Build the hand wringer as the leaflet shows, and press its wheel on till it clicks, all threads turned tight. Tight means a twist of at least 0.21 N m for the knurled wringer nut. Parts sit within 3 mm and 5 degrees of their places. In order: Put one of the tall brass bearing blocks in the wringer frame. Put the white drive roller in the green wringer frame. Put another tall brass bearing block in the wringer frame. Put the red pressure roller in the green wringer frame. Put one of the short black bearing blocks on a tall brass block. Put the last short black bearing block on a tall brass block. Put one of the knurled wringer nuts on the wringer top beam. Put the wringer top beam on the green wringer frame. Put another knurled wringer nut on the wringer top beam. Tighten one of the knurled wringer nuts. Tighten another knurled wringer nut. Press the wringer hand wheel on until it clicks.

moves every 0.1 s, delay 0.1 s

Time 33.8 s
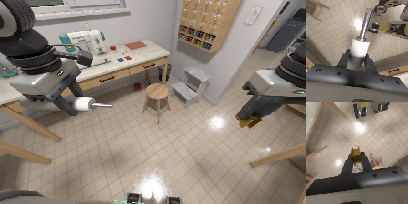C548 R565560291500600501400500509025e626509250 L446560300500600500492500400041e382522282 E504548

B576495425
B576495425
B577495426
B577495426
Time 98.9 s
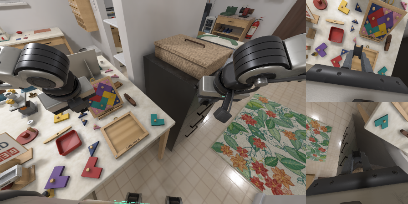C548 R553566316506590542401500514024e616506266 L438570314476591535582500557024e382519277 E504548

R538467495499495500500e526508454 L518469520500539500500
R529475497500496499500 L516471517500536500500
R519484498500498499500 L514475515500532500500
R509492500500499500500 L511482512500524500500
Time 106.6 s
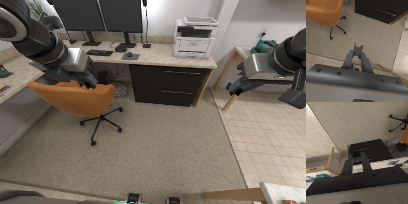C548 R567554314503591542400500508024e625510251 L447554323504591542600500492024e380517274 E504548

B523499482
B528499479
B532499476
R500501501 B535499473
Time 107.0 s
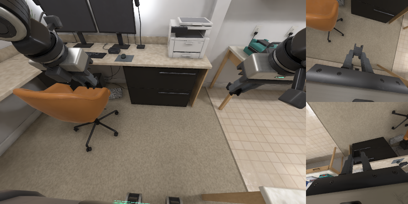C548 R567554314503591542400500508024e625510251 L448554323504591542600500492024e380517276 E504548

B539499470
B543499467
L501500501 B546499464
B549498461
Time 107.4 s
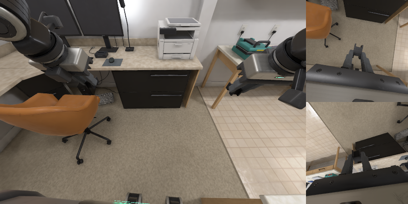C548 R567555314503591542400500508024e625510251 L448554323504591542600500492024e381517277 E504548

R501500500 B553498458
B556498456
B559498454
R500500500 B561497452
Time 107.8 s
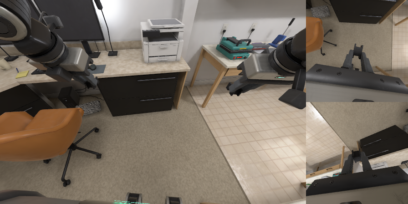C548 R567555314503591542400500508024e626510251 L448554323504591542600500492024e381516278 E504548

B564497450
B566497449
B568497447
B570496445
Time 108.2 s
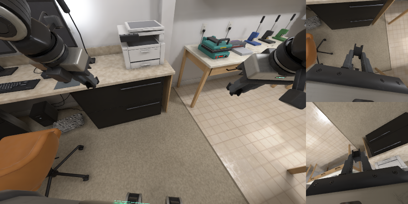C548 R567554314503591542400500508024e626510251 L448554323504591542600500492024e382516279 E504548

L501500500 B571496444
B573496443
B574496443
B575496442
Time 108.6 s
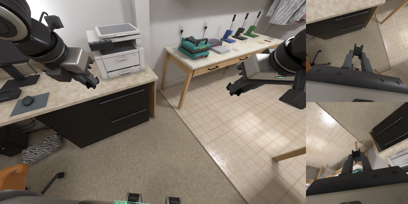C548 R567554314503591542400500508024e626510251 L448554323504591542600500492024e382516280 E504548

B575496441
B575496441
B575496441
B575496441
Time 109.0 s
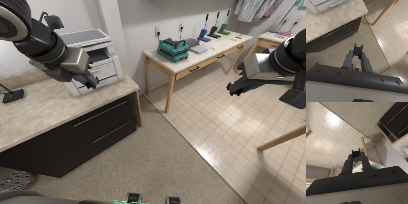C548 R567554314503591542400500508024e626510251 L448554323504591542600500492024e382516280 E504548

B575496441
B574496442
B573496443
B572496444
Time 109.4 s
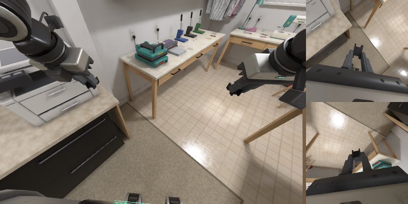C548 R567555314503591542400500508024e626510251 L448554323504591542600500492024e382516279 E504548

B570496445
B568497447
B566497448
B564497450
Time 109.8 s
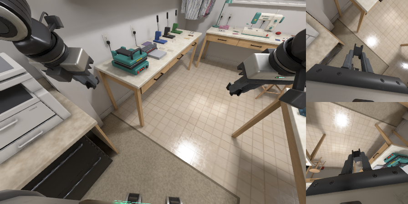C548 R567555314503591542400500508024e626510251 L448554323504591542600500492024e381516279 E504548

B562497452
B559498454
B556498456
B554498458
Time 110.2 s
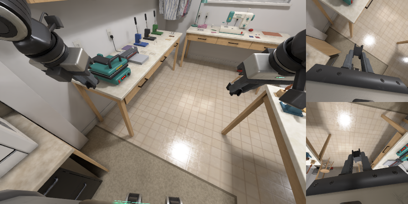C548 R567555314503591542400500508024e626510250 L448554323503591542600500492024e381516278 E504548

B551498461
B547498463
B543499466
B539499469
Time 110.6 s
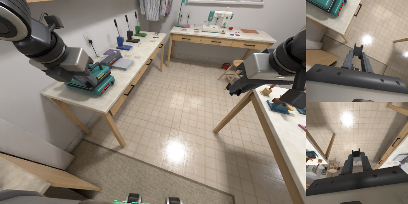C548 R567555314503591542400500508024e625510250 L448554323504591542600500492024e381516276 E504548

L499500499 B535499472
B532499475
B528500479
B523500482
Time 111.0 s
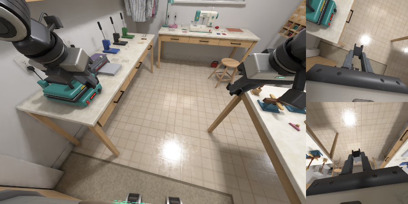C548 R567555314503591542400500508024e625510250 L448554323504591542600500492024e380517275 E504548

R499500500 B519500485
B515500488
B511500492
B506500495
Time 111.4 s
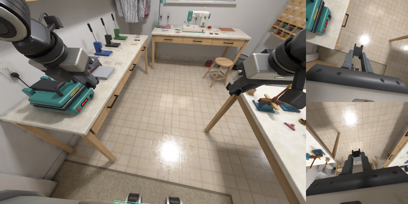C548 R567555314503591542400500508024e625510250 L448555323503591542600500492024e380517273 E504548

hold
hold
hold
hold
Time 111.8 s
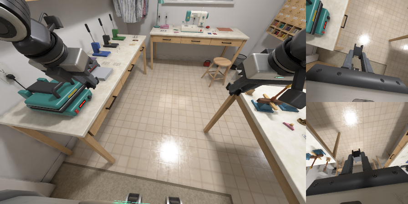C548 R567555314503591542400500508024e625510250 L448554323504591542600500492024e380517273 E504548

hold
B501500500
B504500499
B507500498
B511500497
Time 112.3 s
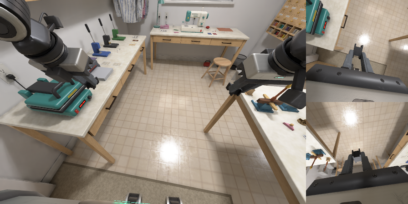C548 R567555314503591542400500508024e625510251 L448554323504591542600500492024e380517274 E504548

B515500496
B518500494
B521500493
B524500493
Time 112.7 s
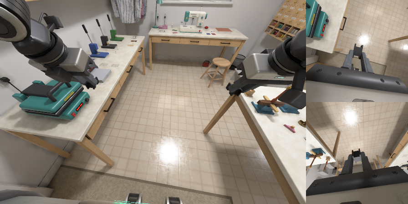C548 R567555314503591542400500508024e625510251 L448554323504591542600500492024e380517274 E504548

B528500493
B531500491
B534499490
B537499489
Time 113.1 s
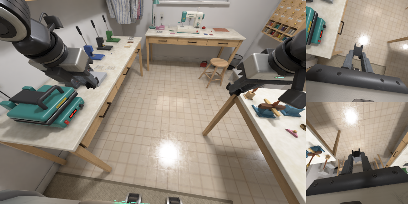C548 R567555314503591542400500508024e625510251 L448554323504591542600500492024e380517275 E504548

B541499488
B544500487
B546500487
B548500486
